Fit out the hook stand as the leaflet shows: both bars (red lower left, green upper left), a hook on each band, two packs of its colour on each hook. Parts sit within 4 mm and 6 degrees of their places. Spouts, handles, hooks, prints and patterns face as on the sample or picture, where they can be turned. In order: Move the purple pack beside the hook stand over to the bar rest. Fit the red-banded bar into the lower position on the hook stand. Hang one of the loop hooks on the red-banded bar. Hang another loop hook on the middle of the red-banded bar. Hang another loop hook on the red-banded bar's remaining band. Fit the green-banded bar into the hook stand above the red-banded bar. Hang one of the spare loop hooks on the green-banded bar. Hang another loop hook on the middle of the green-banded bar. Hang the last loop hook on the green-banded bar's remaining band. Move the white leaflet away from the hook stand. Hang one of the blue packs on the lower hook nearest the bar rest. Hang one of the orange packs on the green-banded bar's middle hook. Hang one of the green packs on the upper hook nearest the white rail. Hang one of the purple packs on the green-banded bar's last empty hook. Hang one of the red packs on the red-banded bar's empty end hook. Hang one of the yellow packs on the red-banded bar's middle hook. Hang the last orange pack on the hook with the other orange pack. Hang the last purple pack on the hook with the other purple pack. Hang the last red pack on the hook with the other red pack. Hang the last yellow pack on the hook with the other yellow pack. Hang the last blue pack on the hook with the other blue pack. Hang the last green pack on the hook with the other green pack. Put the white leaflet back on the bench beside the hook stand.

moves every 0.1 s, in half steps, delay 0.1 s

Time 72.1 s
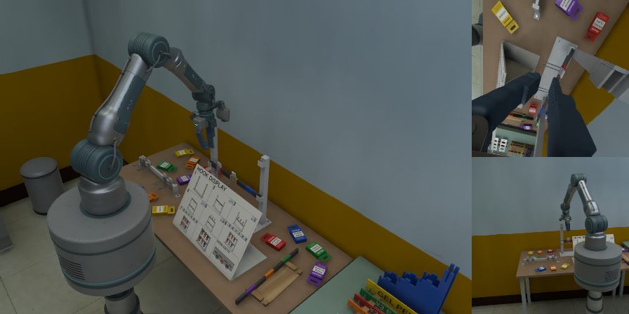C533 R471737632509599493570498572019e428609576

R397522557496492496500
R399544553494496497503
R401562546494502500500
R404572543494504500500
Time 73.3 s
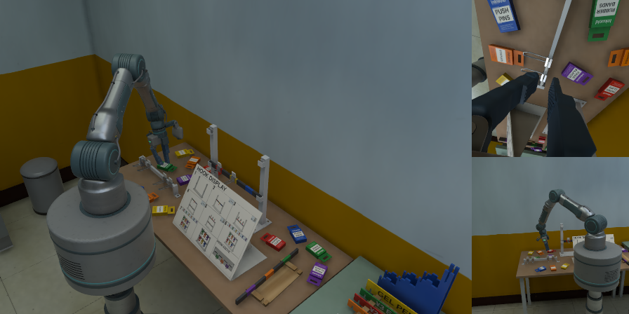C533 R416779656514598484575500566022e400638609

R497520497
R500506497
hold
hold
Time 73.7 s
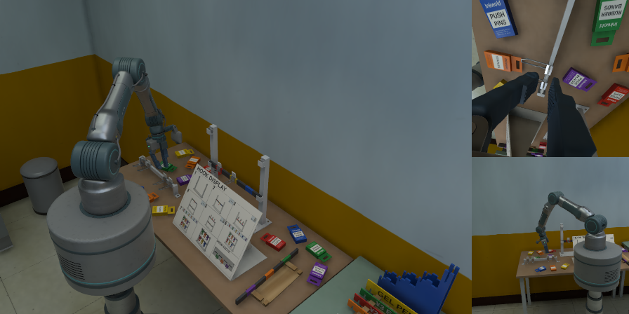C533 R415783657514598485576500565022e400642611

hold
hold
R504496495
hold
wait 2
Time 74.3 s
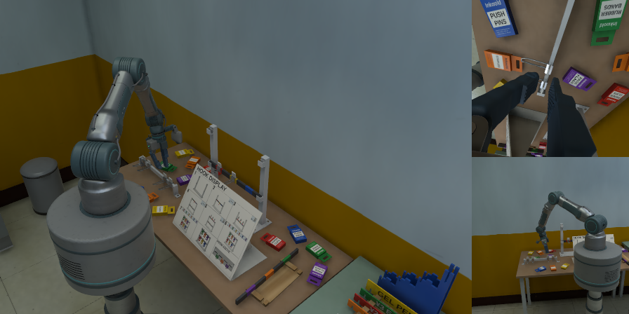C533 R415783656514598485576500566022e400642611

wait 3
R502518494500502500500
R502538491
R502548491500502500500
R501542493
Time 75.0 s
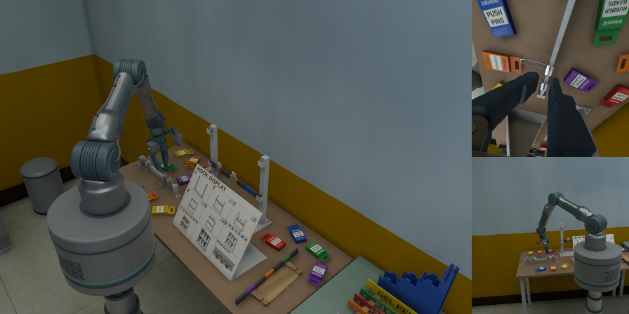C533 R415787656513598484576500565022e400645612

R501536493
R499528492
R500516494
hold
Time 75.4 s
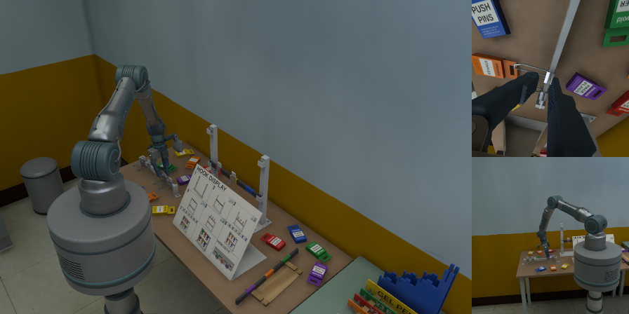C533 R415795655513598484576500564022e401651615

hold
R500496497502502501478
hold
R501496498500500500500
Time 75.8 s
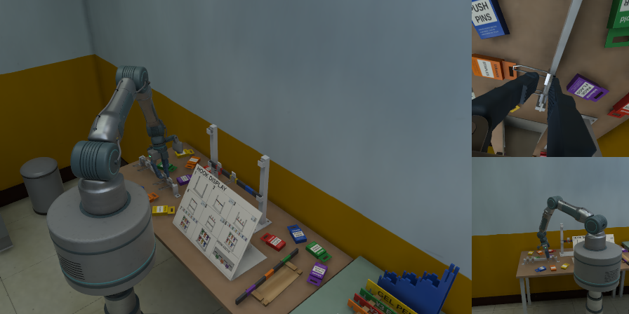C533 R415796655513598485577500564022e401652615

hold
hold
hold
R500480497
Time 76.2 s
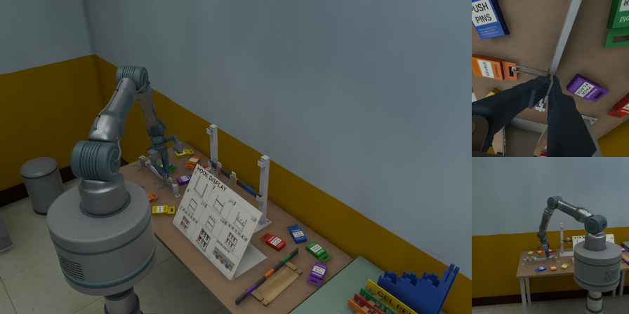C533 R415796655513598485577500564003e401652615

R503460497
R507440495500498500500
R515428492500496500500
R537412487498492499500
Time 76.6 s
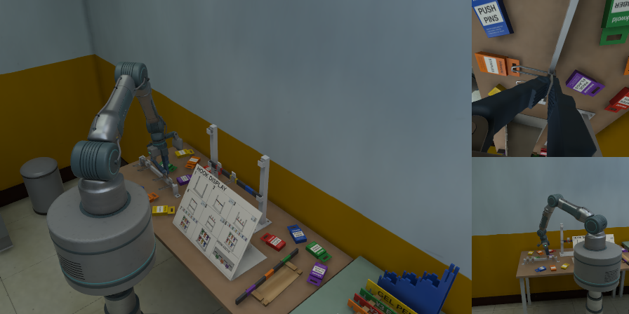C533 R416789654513598485576499565002e401646613

R562398480497488497500
R581392473496486496500
R588392467494486495500
R592396467494488494500
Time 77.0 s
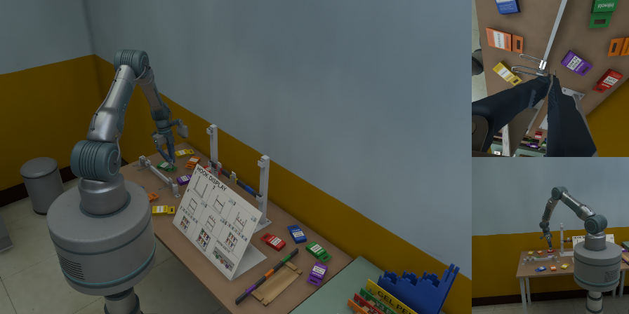C533 R427770651516598485571499570002e406631604

R594400465497488494500
R596404460497488494500
R599408455498490494500
R604418449498496494500
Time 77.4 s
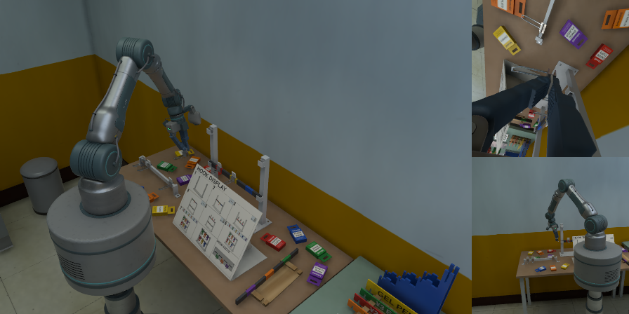C533 R446749644521597485564498577002e413617592

R608432443
R612454435496504498500
R614476427497508500500
R612500422497510503500
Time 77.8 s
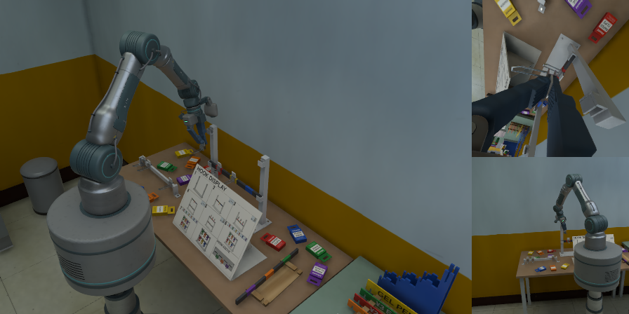C533 R469735633523596484563498577002e421609581

R610516419498510504500
R607532419500512503500
R603540417501512504500
R598546417503512503500
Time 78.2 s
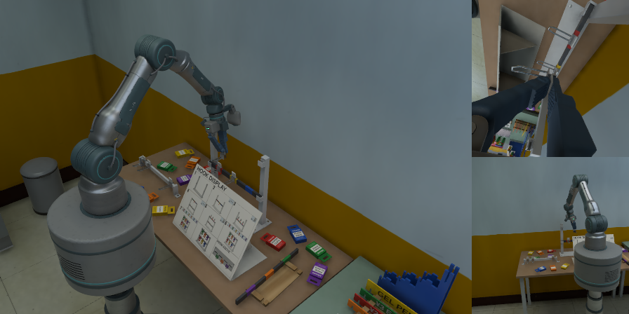C533 R492738617518597481569501572002e435612574

R592552420504510501500
R582556429506510500500
R569558441506508500500
R543552461
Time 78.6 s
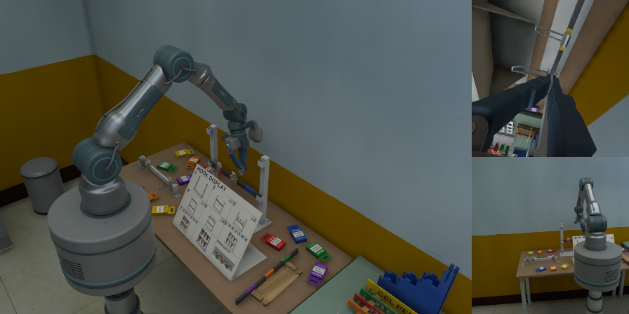C533 R512749600514597483575501567002e450619568

R520542480501502498500
R504522495
hold
hold
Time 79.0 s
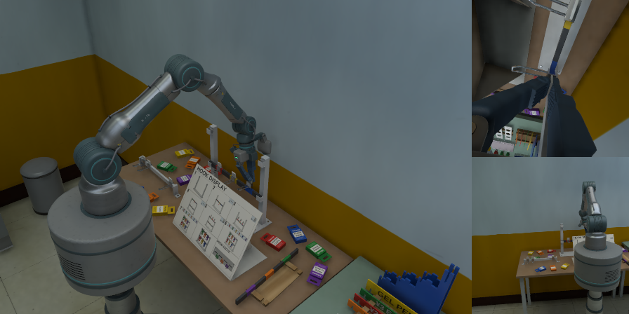C533 R519758595514598484576500565002e457626567

hold
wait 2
R496498499
R494498500
hold
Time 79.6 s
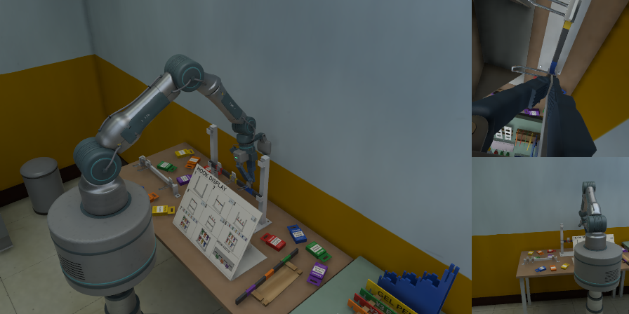C533 R519759595514598484576500565002e457626567

hold
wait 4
R497498500501500498500
R496502502505498497500
R496504502507498495500
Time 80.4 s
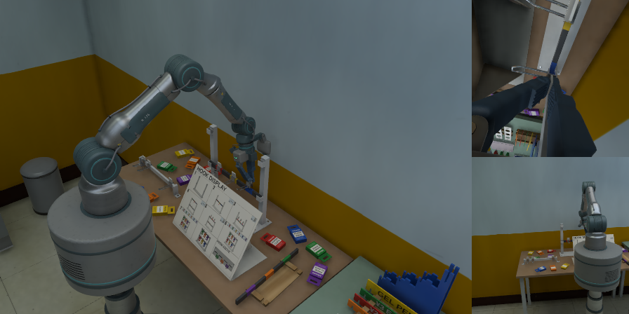C533 R519759595514598485576499565002e457626567

R497504497
R498506499
R498508499
R497508500
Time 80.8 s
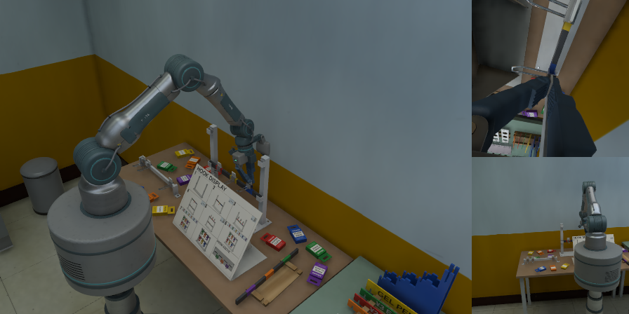C533 R519761595516598487576496565002e457626567

R497508500
R496508499
R497508500
R497510500
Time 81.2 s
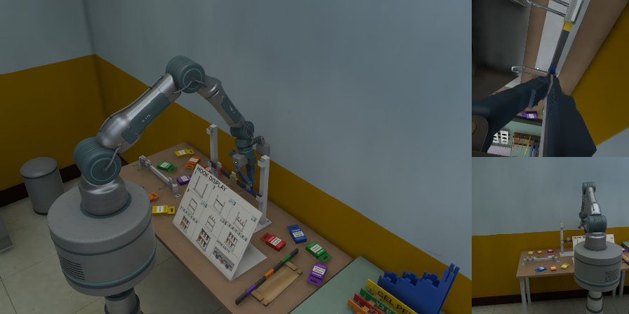C533 R519763595516598487576496565002e458627567

R497510500
R497508497
R497508497
R497508497
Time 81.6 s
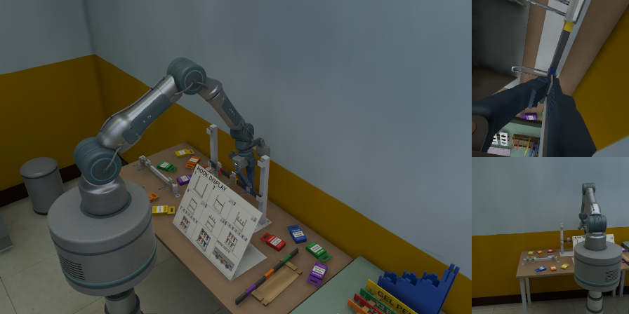C533 R519766595516598487576496565002e459629568

R497506500
R497496500
hold
hold
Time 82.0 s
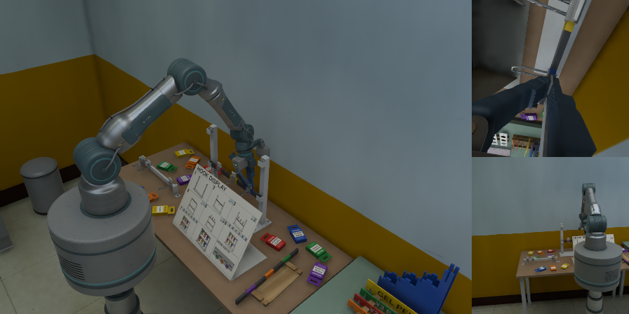C533 R519766595516598487576496565002e459630568

hold
hold
hold
R497498497500500500510
hold
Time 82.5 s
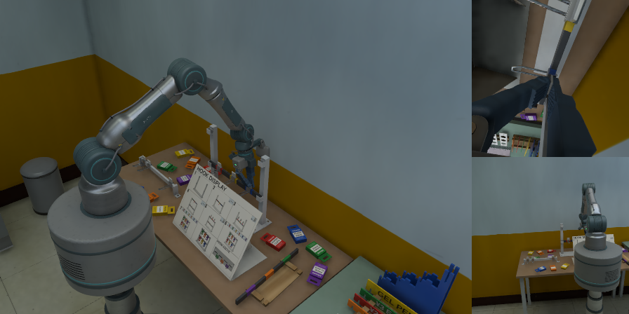C533 R519766595516598487576496565002e459629568

hold
R497496500
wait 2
R497494500
R496478502
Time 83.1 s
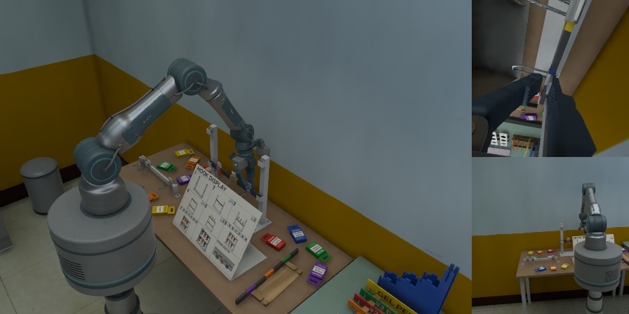C533 R519766595516598487576496565016e459629568

R497458503
R492438501501504498500
R487424491500510500500
R477412471502520501500
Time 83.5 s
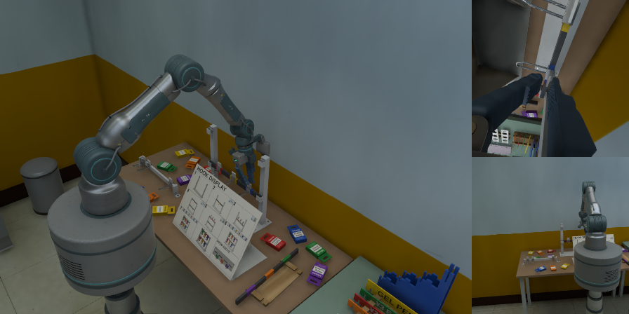C533 R518759596516598487576496565016e456625567

R473408450502530504503
R480418433502538504500
R492438424502544504500
R510466414505550503500
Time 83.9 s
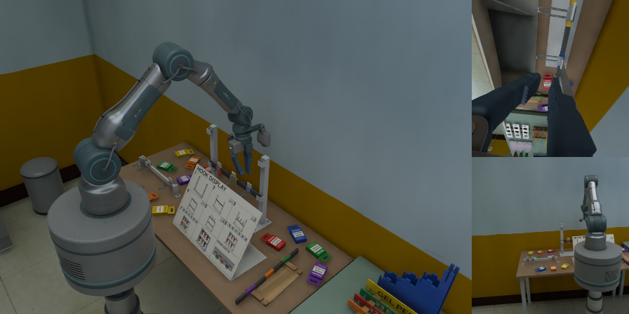C533 R514741587512598486587496549019e449612558

R528488407507556503503
R548512400510560501500
R564530397512562501500
R573544399512562497500
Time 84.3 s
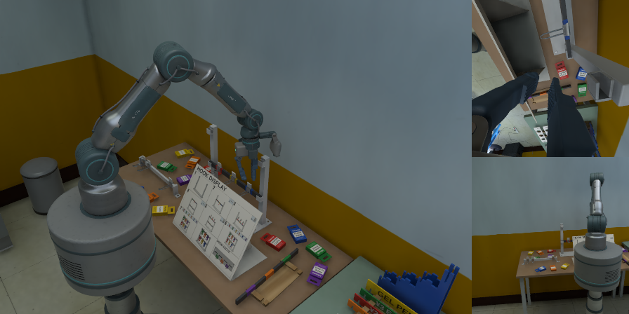C533 R520738568505599489599496511022e453610547

R575550404512560496504
R573556405511556495500
R569560406511554493500
R562566403510550492500
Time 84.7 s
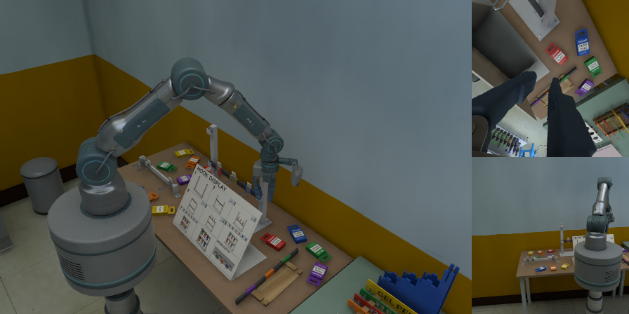C533 R536749548502600497595497468026e466620535

R553570403509546491500
R534576402506538494500
R512580407503530498503
R484588416498520501503
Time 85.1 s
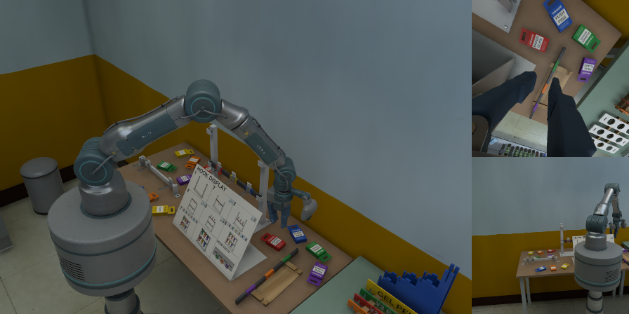C533 R548764527506600502579497438026e476633522

R463594424497514503503
R448596442497508506500
R445590458497506506500
R457572478497502506500
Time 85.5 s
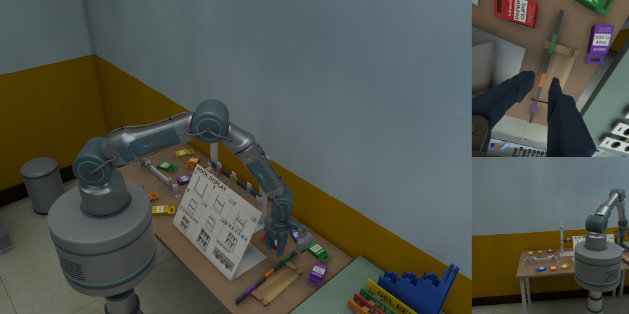C533 R542784512503600501571499429029e482644513

R474548489
R490522496
hold
hold
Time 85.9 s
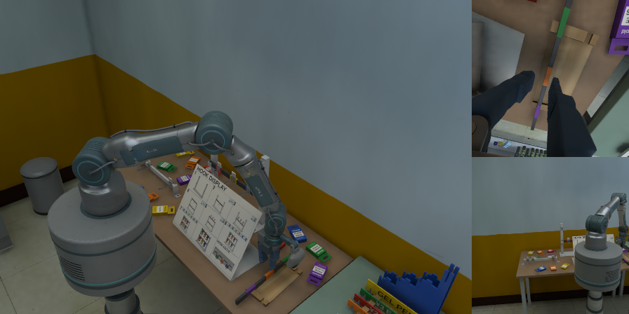C533 R537796508500600500570500429029e484651511

hold
hold
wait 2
R500518500
R501538499499498499500
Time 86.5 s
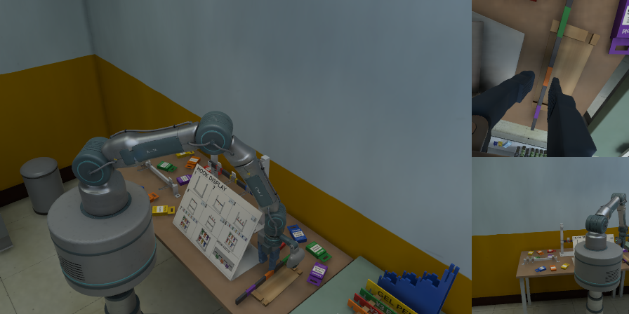C533 R537796508500600500570500429029e484651511

R499548499
R499542499
R496536501
R496528501
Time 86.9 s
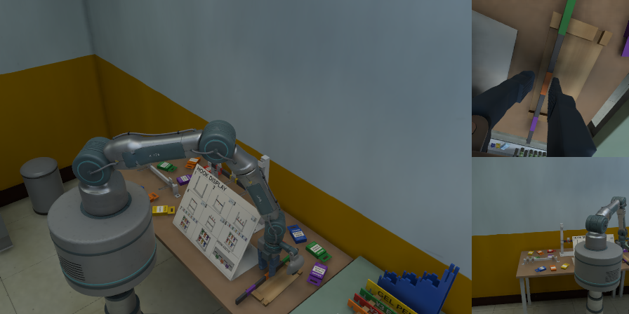C533 R537806508500600499571499429029e487659511

R496516501
hold
hold
R497496500501500499471
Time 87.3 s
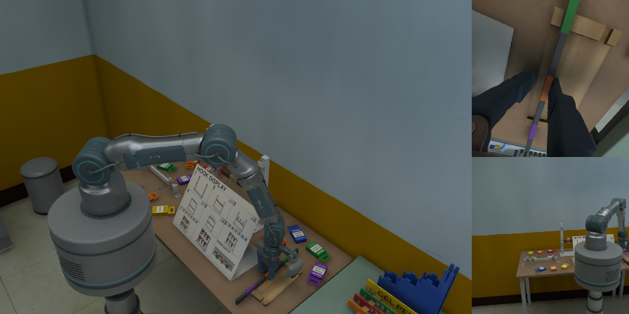C533 R537809509501600499571499429029e487663512

hold
hold
hold
hold
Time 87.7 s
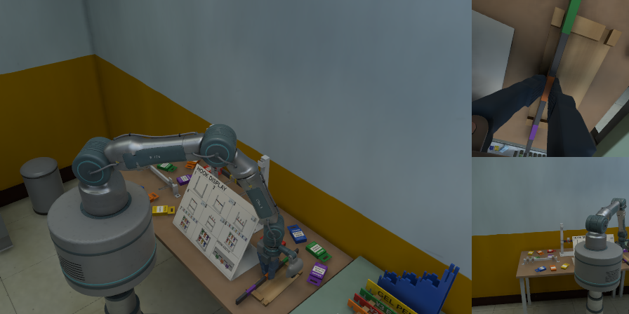C533 R537809509501600500571499429009e487662511

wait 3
R499480499
R499462499
R501440499500498500500
R506426503
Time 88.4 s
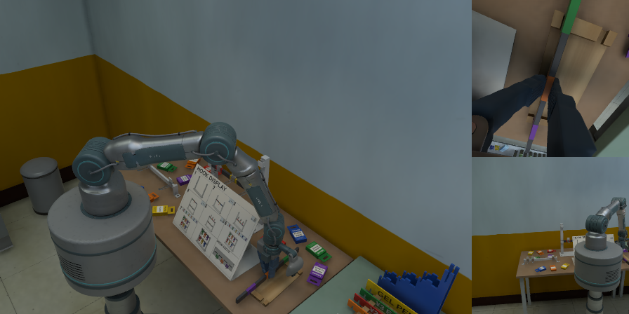C533 R537806509501600500571499429009e487660511

R517402511503496500500
R530382521506496500500
R535370530507492499500
R535370539507490496500
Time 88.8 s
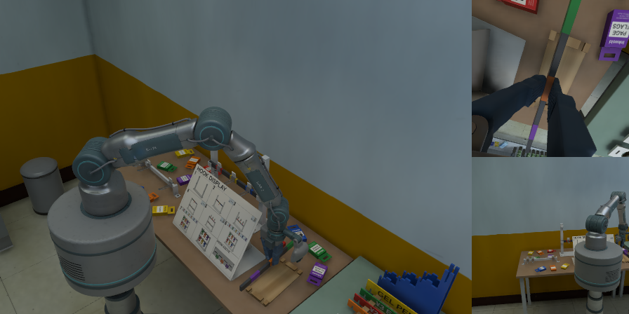C533 R541787511501600502572500431009e483646513

R526374552507486496500
R518376562509482498500
R505382571507480499500
R496386579507478499500
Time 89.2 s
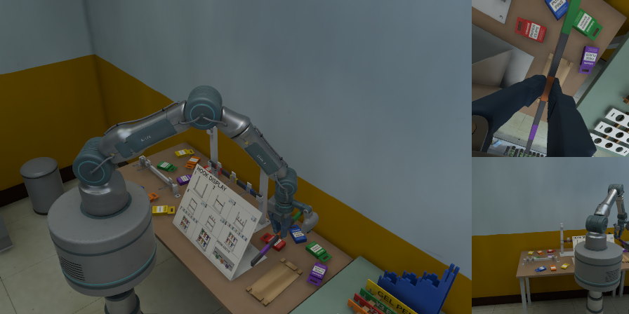C533 R547761521503600507579502438009e475631517

R485392588509478499500
R479394591509476499500
R470400593509476499500
R466404596509476500500
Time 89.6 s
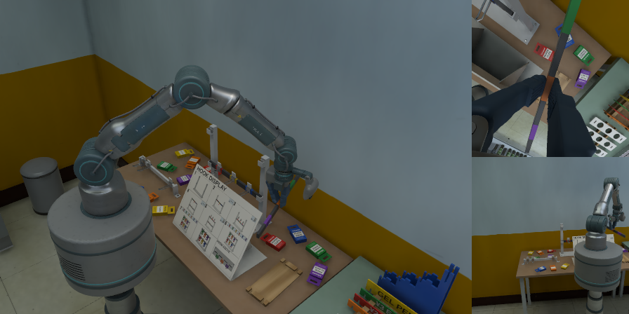C533 R544739539503599512588503452009e466618524

R460412600509472500500
R454420604506468499500
R445434607502462499500
R436448610499456498500
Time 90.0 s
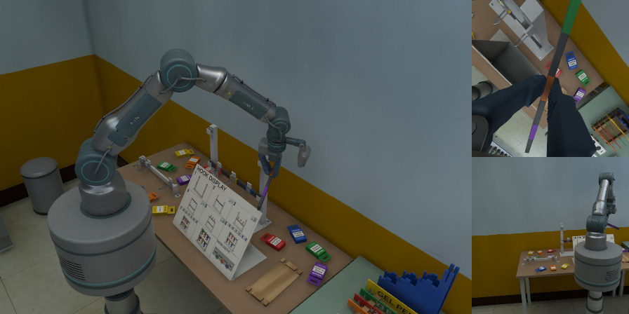C533 R537721560500598517596505471009e456609532

R428464612496450499500
R423476610494446499500
R421486608492444498500
R420494606490442495500
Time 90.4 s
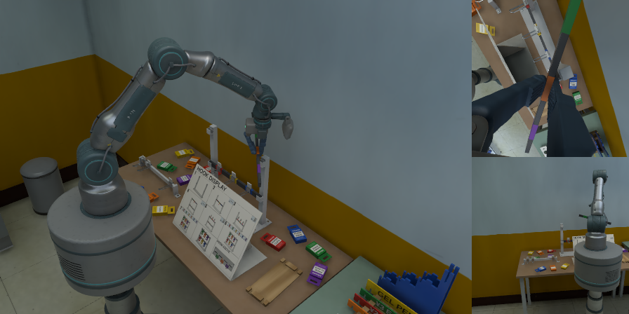C533 R523713583496599513600503506009e447604543

R421500605491440494500
R423506601491442494500
R436514584494452493500
R452522565494462495500
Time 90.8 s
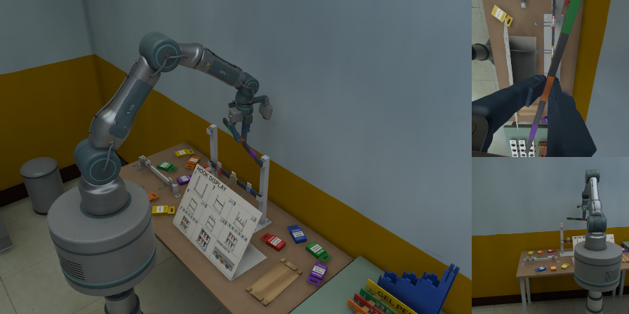C533 R507714605497600504588501547009e440603555

R471526541496474495500
R487526525500484497500
R494516511501494498500
hold
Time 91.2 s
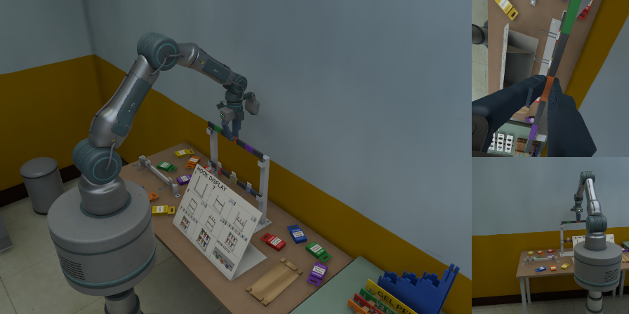C533 R500719616500600500577500564009e438606562

R497496497500500500500
hold
hold
hold
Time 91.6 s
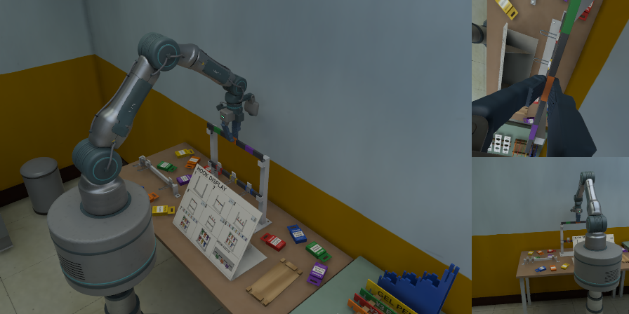C533 R500720616500600500576500565009e439606562

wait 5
R500500503501500498500
R503504505503500497500
R502506504
R498504499
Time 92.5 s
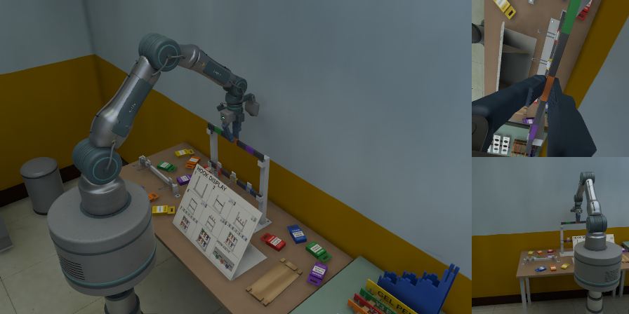C533 R501721617501600501576498565009e439607562

hold
hold
R497496500
hold
hold
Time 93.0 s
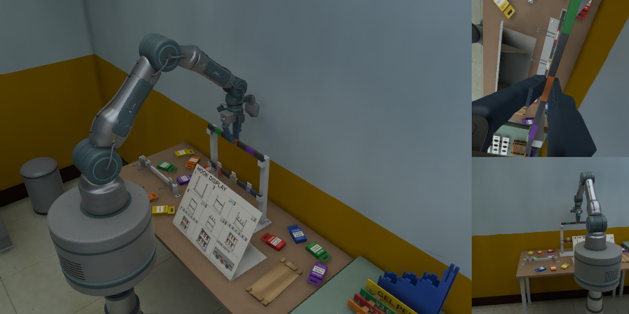C533 R501722617501600501576498565009e439607563

R496500499
R496504499
R496508499
R497508500
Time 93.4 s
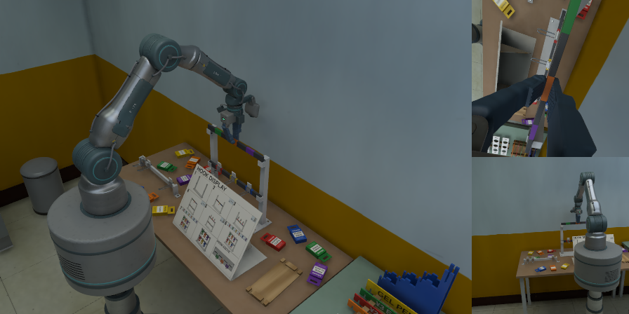C533 R501723617501600501576498565009e440607563

R497508497
R497508497
R497510497
R497508500
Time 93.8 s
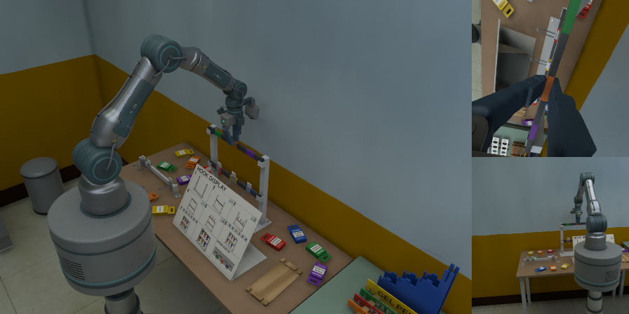C533 R501725617501600501576498565009e440608564

R497508500
R497506500
R496506499
hold
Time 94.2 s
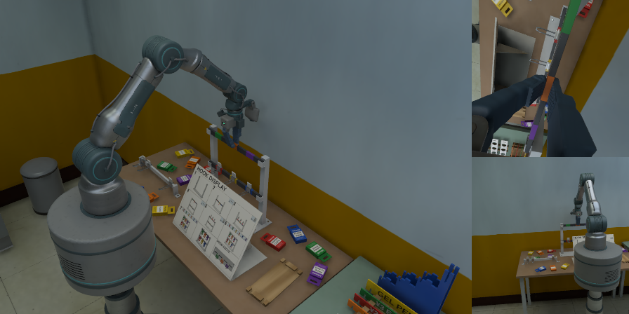C533 R501728617501600501576498565009e441609564

R496496499
hold
hold
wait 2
R498496499
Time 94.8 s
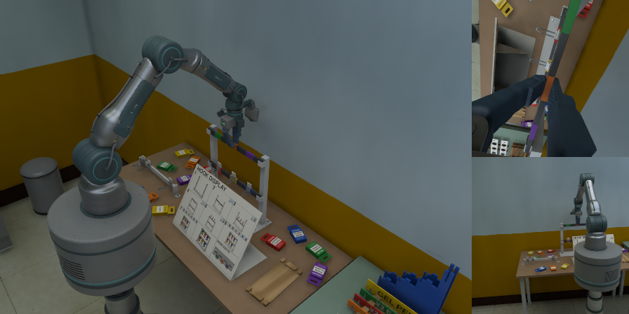C533 R501728617501600501576498565009e441609564

R498498499500500500513
hold
hold
hold
R496496499
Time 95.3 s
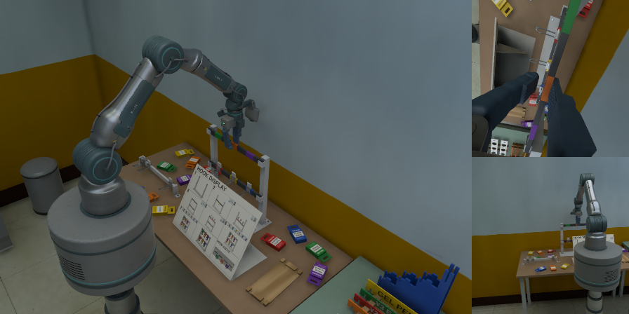C533 R501728617501600501576498565022e441609564

hold
hold
hold
R497478500
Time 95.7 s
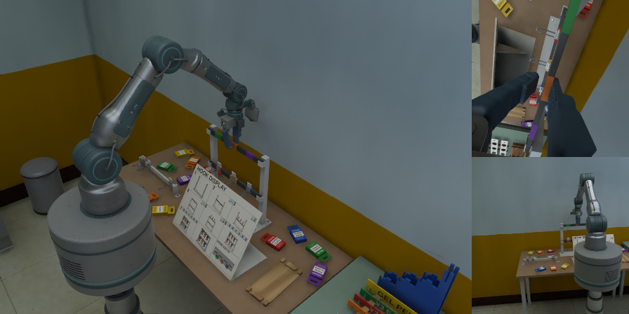C533 R501728617501600501576498565022e441609564

R499460502
R493446505500500500500
R482446509497500503500
R460456519493500505500
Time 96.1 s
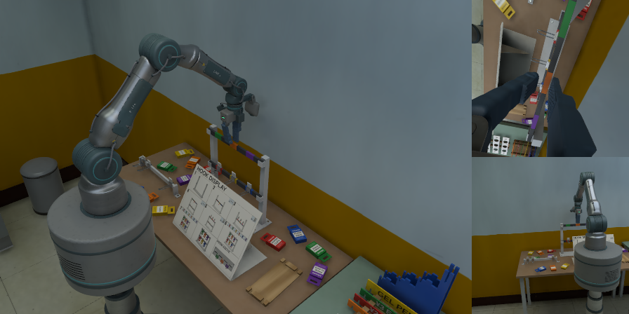C533 R500720618501600501576499565022e439607563

R436472529491500508500
R405494540487500512500
R388510549486500514500
R383528558485498511500
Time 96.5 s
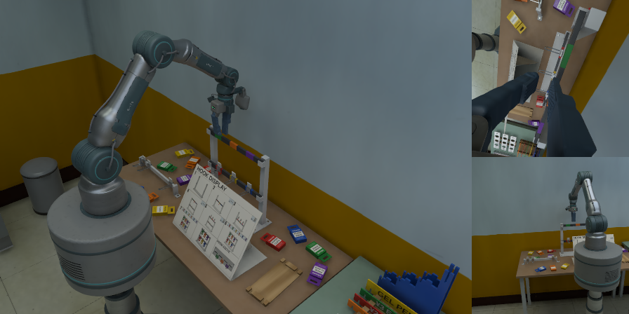C533 R486716624494600493576509565022e434605566

R386542560488498508500
R393552563490498505500
R398556562492498503500
R402558566494498500500
